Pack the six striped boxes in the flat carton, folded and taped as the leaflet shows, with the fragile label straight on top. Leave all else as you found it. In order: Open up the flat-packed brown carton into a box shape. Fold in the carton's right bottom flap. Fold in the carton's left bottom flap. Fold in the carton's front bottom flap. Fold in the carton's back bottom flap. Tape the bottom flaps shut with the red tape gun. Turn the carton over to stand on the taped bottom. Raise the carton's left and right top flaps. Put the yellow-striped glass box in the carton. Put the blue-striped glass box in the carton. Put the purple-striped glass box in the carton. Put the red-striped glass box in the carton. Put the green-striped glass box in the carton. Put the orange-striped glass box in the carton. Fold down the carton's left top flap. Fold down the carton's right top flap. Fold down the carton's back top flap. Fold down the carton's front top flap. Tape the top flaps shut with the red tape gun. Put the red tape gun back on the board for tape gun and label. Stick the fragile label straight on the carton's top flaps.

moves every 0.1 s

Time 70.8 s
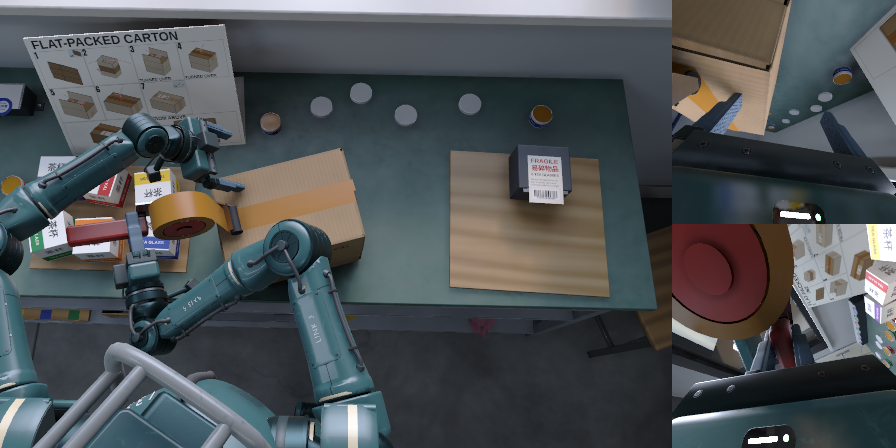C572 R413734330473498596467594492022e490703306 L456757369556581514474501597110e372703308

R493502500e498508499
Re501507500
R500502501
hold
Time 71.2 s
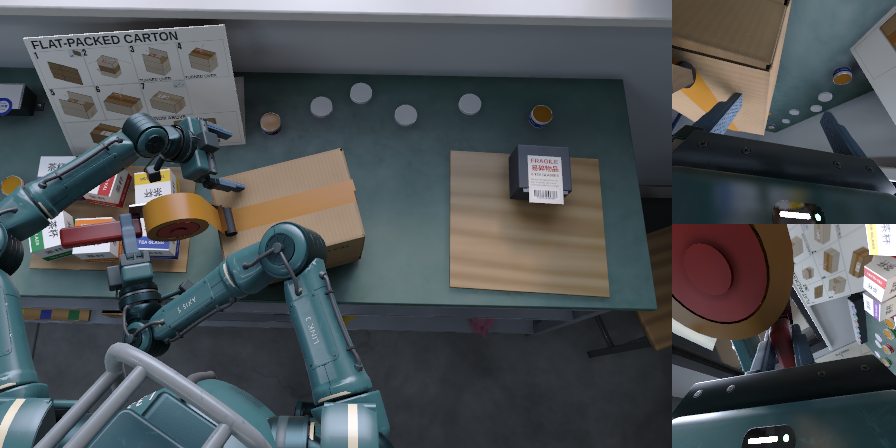C572 R411734330473499596467594492022e489704306 L456757369556581514474501597110e372703308

hold
R498502501e502508500
R495502501e500513499
R491501500e499517498
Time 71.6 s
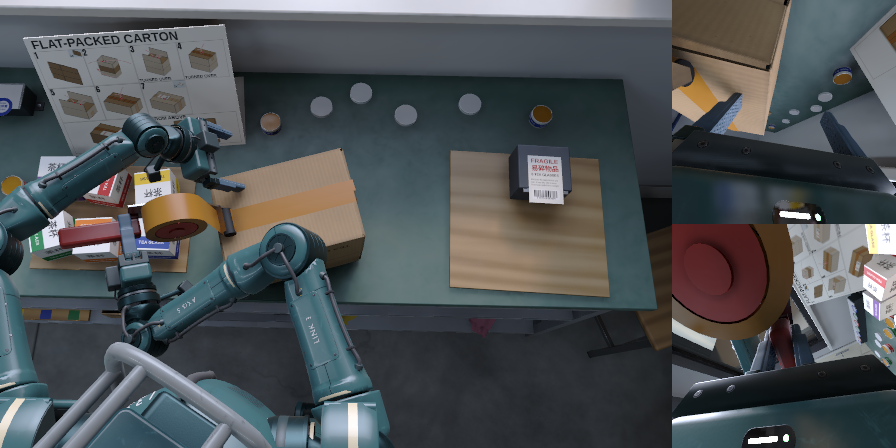C572 R410734329473499596467594492022e489706306 L456757369556581514474501597110e372703308

R487500498498499504500e498521497
R485499497e496520496
R485500498e492520494
R487503499e493518494
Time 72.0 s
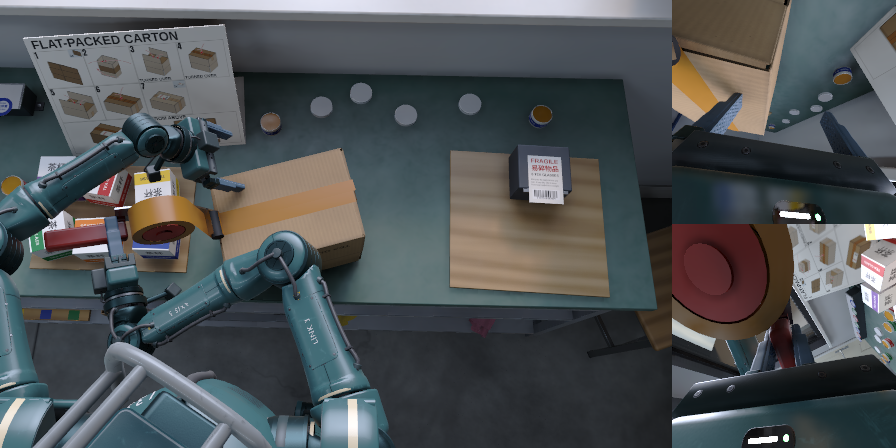C572 R404734328472499596465593490022e487713304 L456757369556581514474501597110e372703308

R491506499e496516495
R497505500e499512497
R502506501e504510499
R506508503e507510500
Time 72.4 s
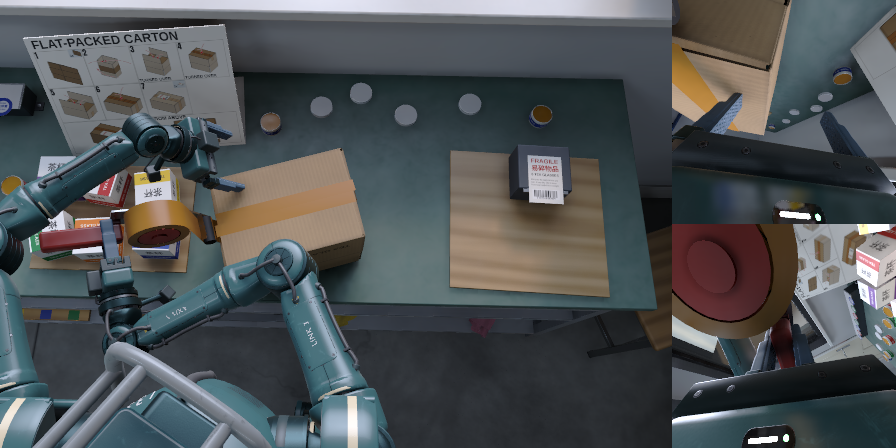C572 R402736327472499596463592490022e486720302 L456757369556581514474501597110e372703308

R506510502e508512499
R505512502e507517497
R504515502e506519495
R503517502e503516495
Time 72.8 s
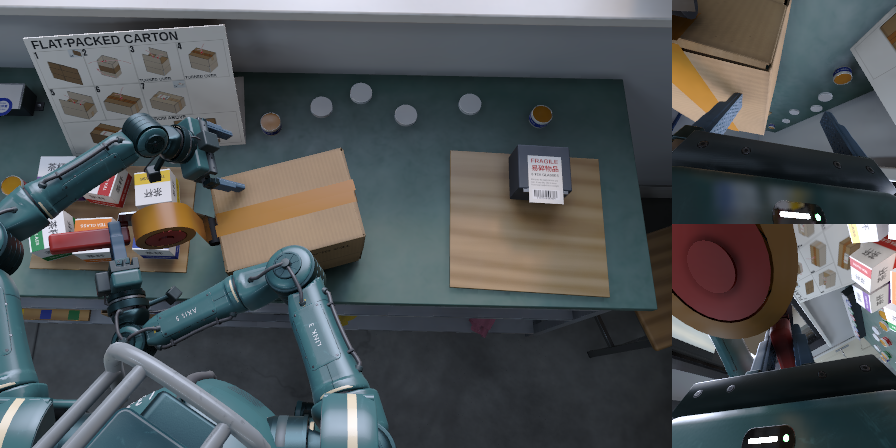C572 R404741328472499596462592489022e489727301 L456757369557581514474501596110e372703308

R503515501
R502511501
R502508502e502508497
hold
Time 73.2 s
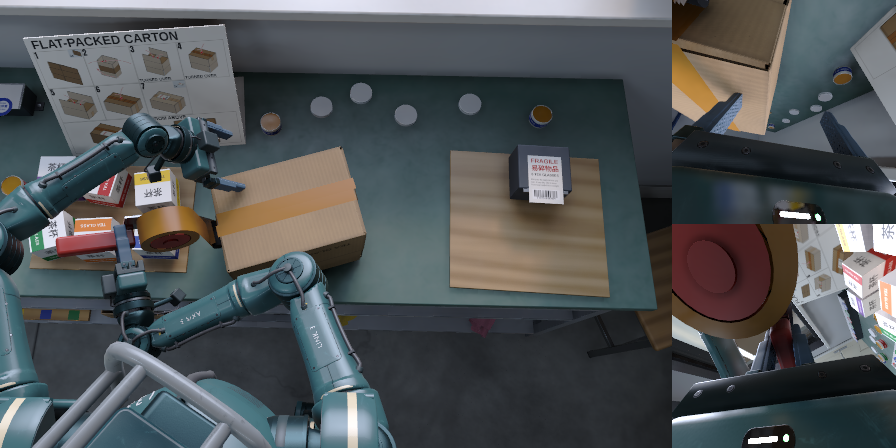C572 R404746328472499596462592489022e490731299 L456757369557581515474501596110e372703308

hold
R502500501
R502500501501500497500
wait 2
R498499501
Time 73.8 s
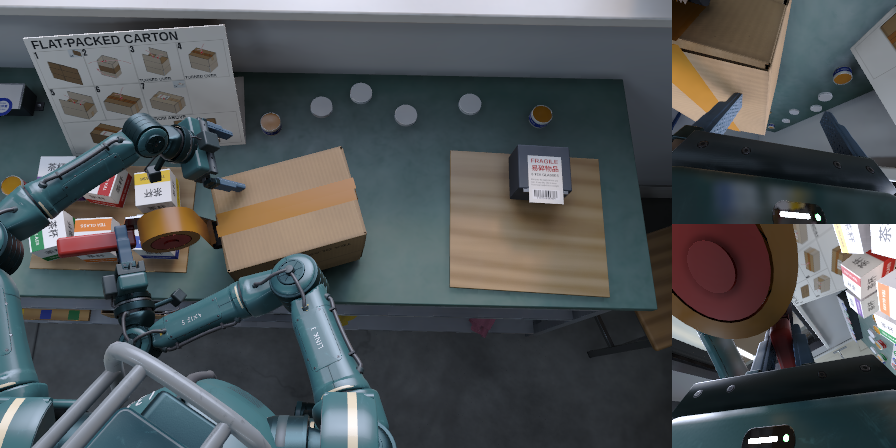C572 R404747328472499596462592489022e490732299 L456757369557581515474501596110e372703308

R495497500
R490489497e492501497
R488481497500500499500e492504495
R490470497
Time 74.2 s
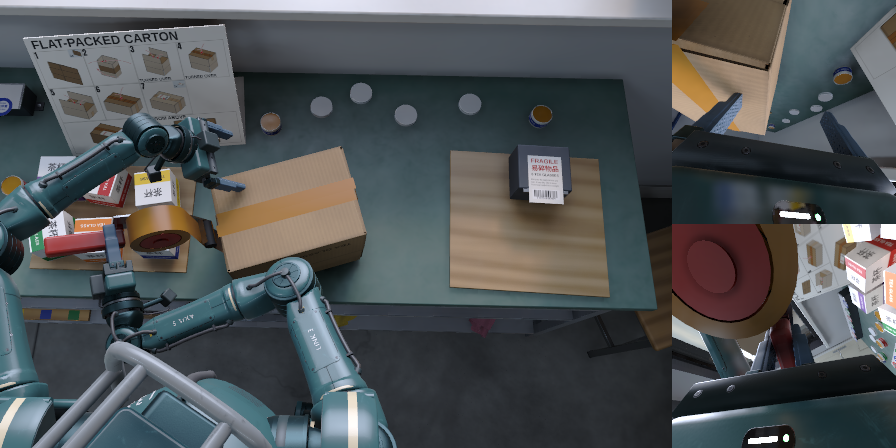C572 R400741327472500596464593489022e487733298 L456757369557581514474501596110e372703308

R497461499
R508461499
R520467498
R535478498e529490513
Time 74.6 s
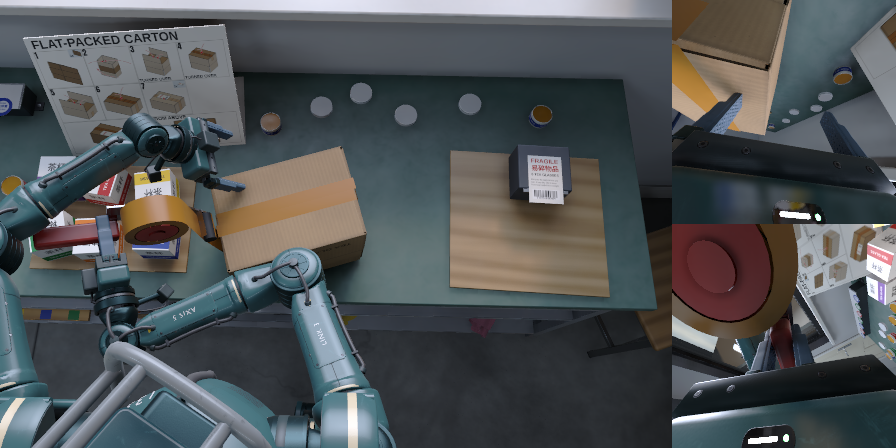C572 R405727326471501596465593489022e490728301 L456757369556581514474501596110e372703308

R545487498e538493513
R552491499e545497510
R552494499501500501500e548497507
R552493502501500502500e550495504
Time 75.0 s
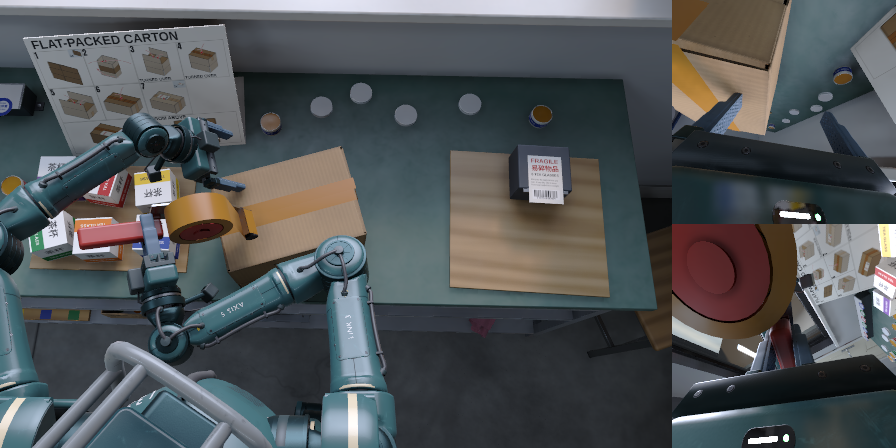C572 R424724326471500596463592489022e508726305 L456757369557581514474501596110e372703308

R552492506500501504500e553497500
R552490510499501506500e556495496
R551489512498500508500e559493491
R550488513498500509500e559491486
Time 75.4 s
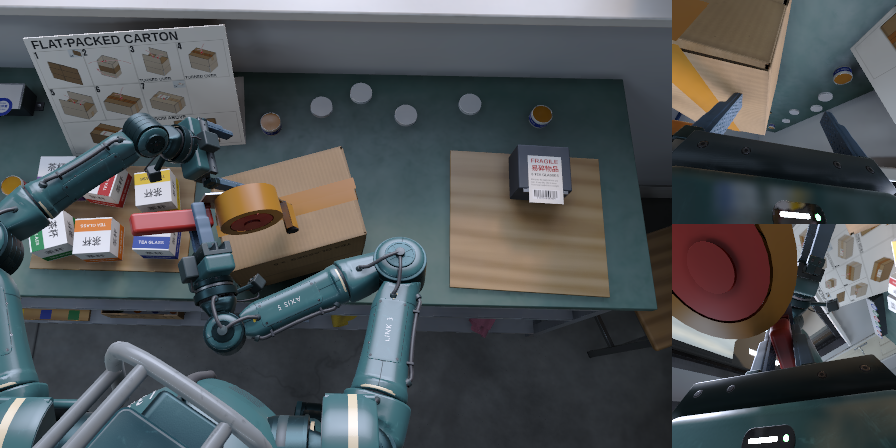C572 R446720329471500596455588487022e532724304 L456757369557581514474501596110e372703308

R551487513498501509500e560490481
R550487513498501508500e559488476
R549488513499500508500e557487469
R547488513499500507500e552486465
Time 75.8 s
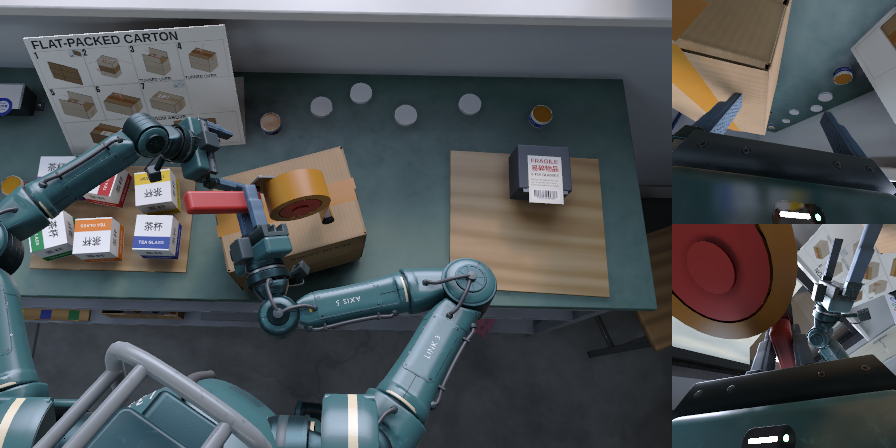C572 R469714336472499596441579483022e557719293 L456757369557581514474501596110e372703308

R543489511499500507500e545485464
R533491509499501505500e532489471
R521494506499501503500e519493481
R510497503
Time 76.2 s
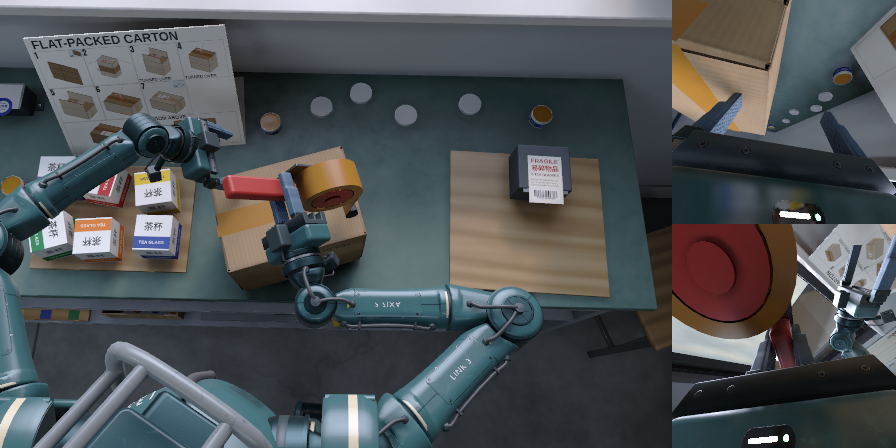C572 R482711339472499596435574482022e572715281 L456757369556581514474501596110e372703308

hold
hold
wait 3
R499500501
hold
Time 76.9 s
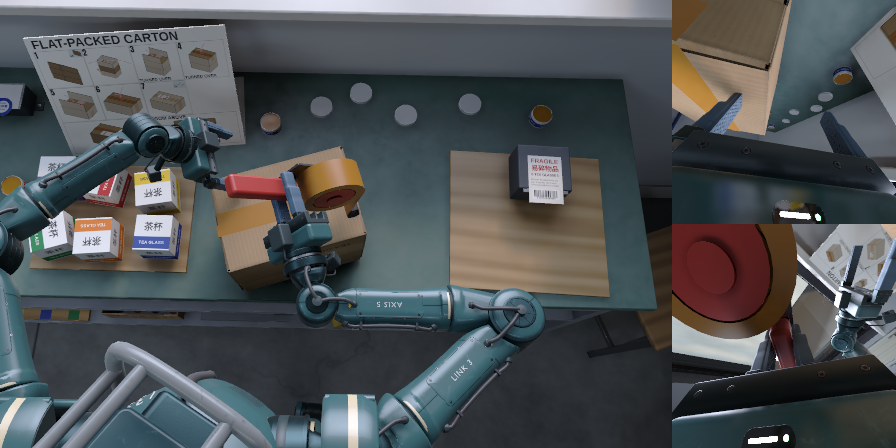C572 R482711339472499596435574482022e572714280 L456757369556581514474501596110e372703308

R500500501
hold
hold
R508497501500499501500 L499499499
R517495503499499504500 L499490499
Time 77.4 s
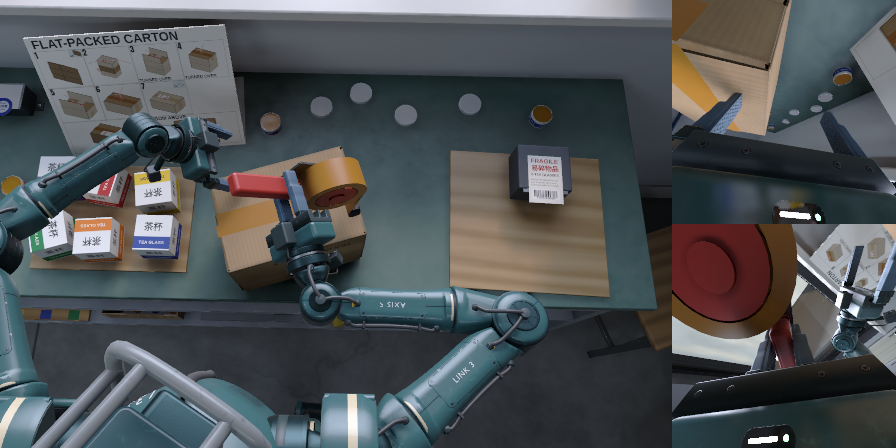C572 R484711340472499596434573481022e574714279 L455757369556582514474501596110e372702308

R531492505498500509500 L500479496502499500500
R542490505496501511500 L500473492503498498500
R547494504494501508500 L499480485505495494500
R547502502491502504500 L499489478507493491500e469491485
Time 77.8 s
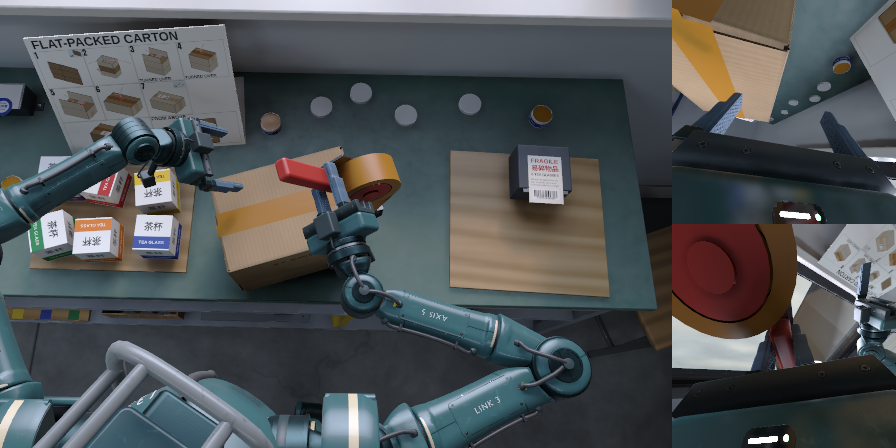C572 R499708342472502596425562477022e584709261 L456748365558579520470498595110e366698306

R545512499488503498500 L498498472508491489500e467491482
R541519497486503494500 L498501470508490489500e470494482
R539522496485503492500 L498503469508491489500
R536522496485503491500 L499503470507492488500
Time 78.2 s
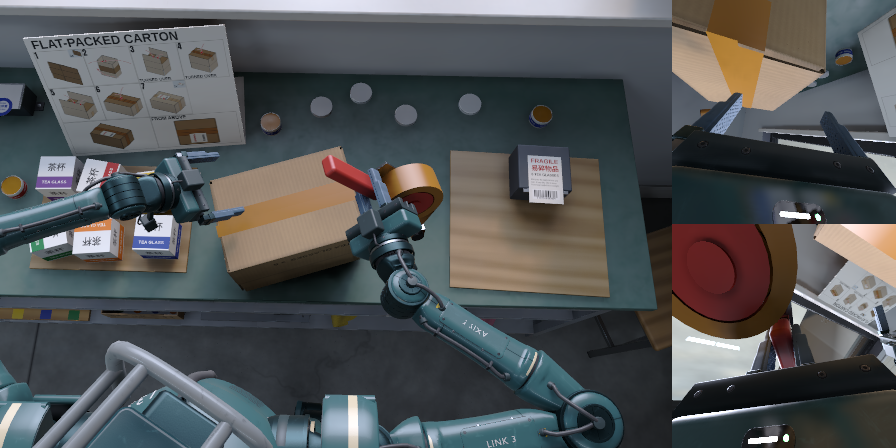C572 R519717341478526594427560467022e590702243 L455748351567563539456492589110e354696298

R536524495485502491500 L500504470507492488500e475536481
R537526495485500492500 L499503470508491488500e477553477
R539529495484499492500 L498502470509490488500
R540531494483499492500 L497501469509490488500
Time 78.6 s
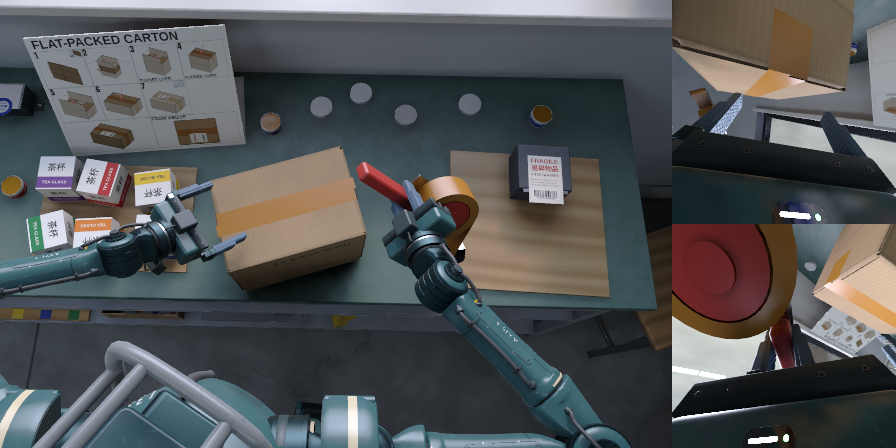C572 R536729339482549585434558453022e591700233 L454749338570546554443491582110e344714289

R540533493482498492500 L497502469509490487500
R540533493482497492500 L497502469509490487500
R538534493482496492500 L497502468509490487500
R538536493483495492500 L496502467509490487500
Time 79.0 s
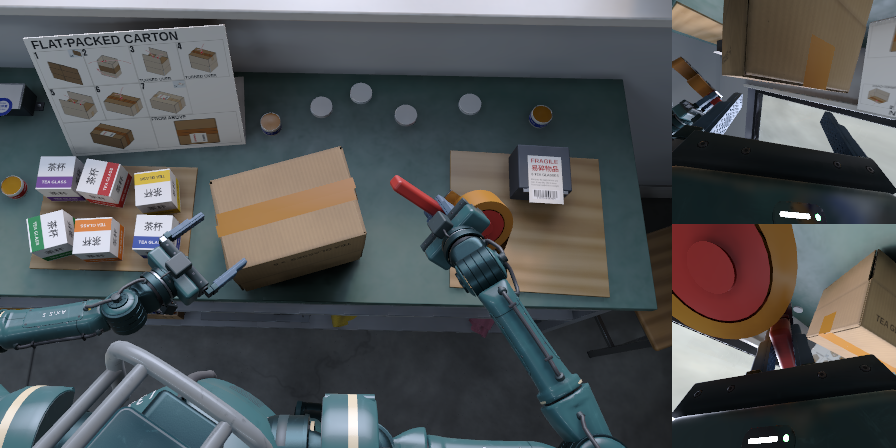C572 R552744336484571569442549435022e591699229 L452750324568526569430494571110e341735274

R537538493483493492500 L496502467509490487500e503539460
R537539492484492492500 L496502467509490488500e505535459
R536539492484491492500 L498506472509491489500e508531461
R536539492484491492500 L500513480508493491500
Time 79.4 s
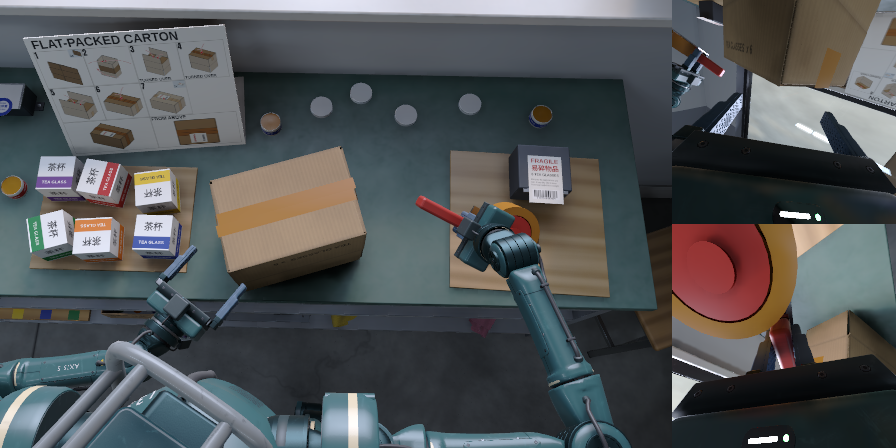C572 R566759334484585550453538420022e591700233 L451752313561508579421498561110e343750257

R535539493484491492500 L504523492505495494500
R534540493485491492500 L509534504503497496500
R533539494486490492500 L511540513
R533539493486489491500 L511541515e517513503
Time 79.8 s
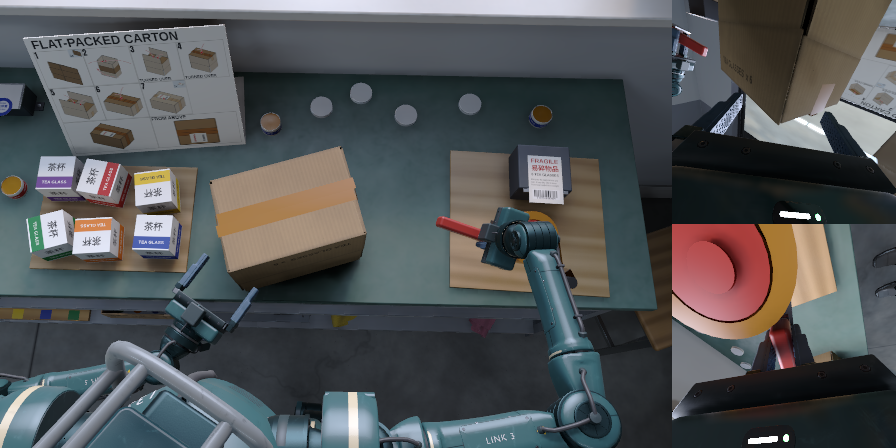C572 R582778331487596525471521407022e590704242 L455768314557500582418500557110e350759250

R534540493487489491500e495511529 L509534513
R533539493487489491500e493511532 L507523509
R531536495488490492500 L504513505
R526534495490491493500 L501505502
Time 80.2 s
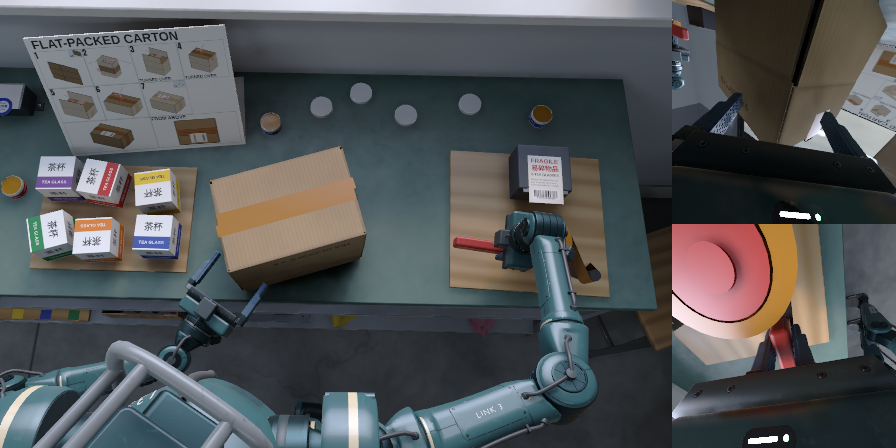C572 R596795328494600505488504401022e587710255 L457777318557500582418500557110e355762252

R518529496493494494500
R510523498497497496500
R504519499499499497500
R502516500
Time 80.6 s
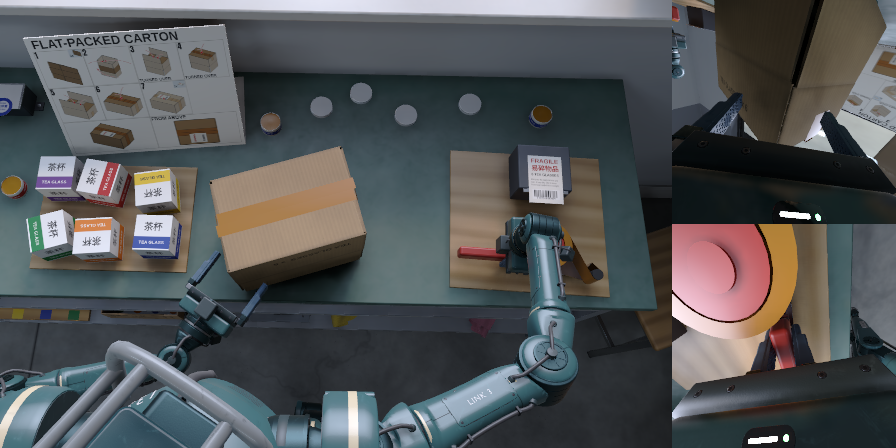C572 R599806327498600500493500400022e583716262 L457777318557500582418500557110e355762252

R501512500
R500508500
R500504500
hold
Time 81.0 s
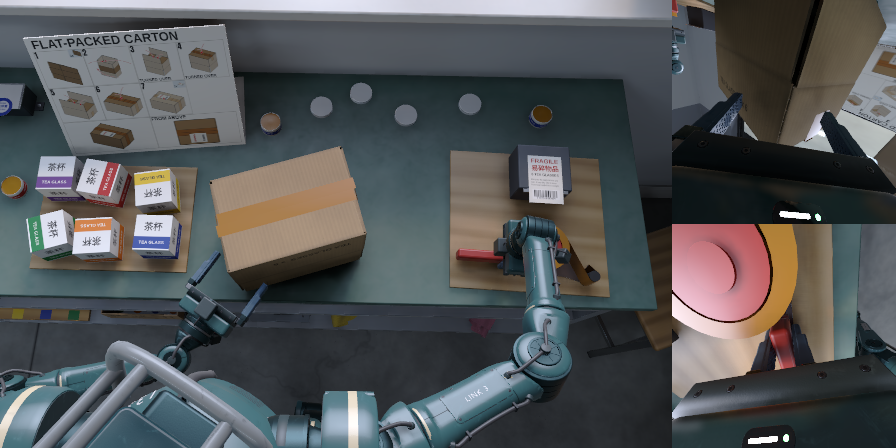C572 R600809327499600500493500400022e582718263 L457776318557500582418500557110e355762252

hold
R500499500500499500540
R500499500500499501540
R500500500500500501540
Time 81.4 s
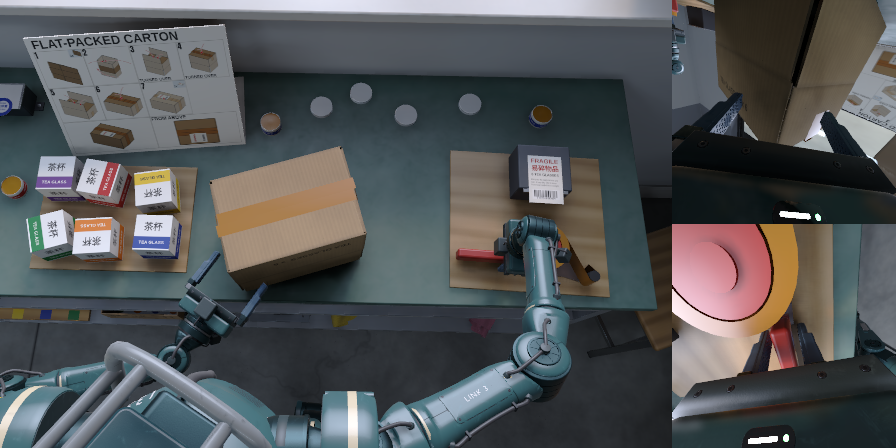C572 R600809327498600500493500400041e582718263 L457776318557500582418500557110e355762252

R500501500500500500540
R500500500500500500540
R500500500500500500540
R500500500500500500540
